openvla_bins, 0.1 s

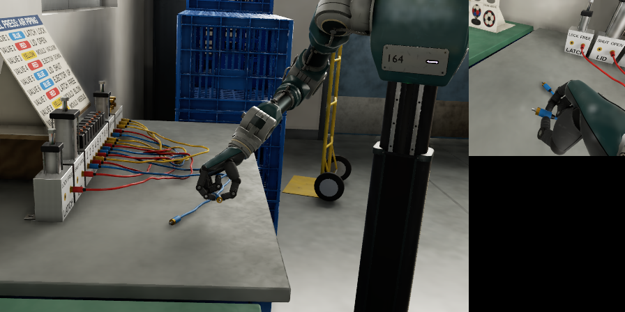R -38 107 1239, 3 97 -26, -99 -1 -14, 3, tips 18 34 106, 18 58 108, 7 45 63, -10 43 56, -22 42 51. Base. Camera 492, 5 -96 -28

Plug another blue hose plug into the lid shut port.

121 126 131 129 143 134 0 129 131 126 129 125 126 128 128 129 128 128 129 129 127 129 128 128 128
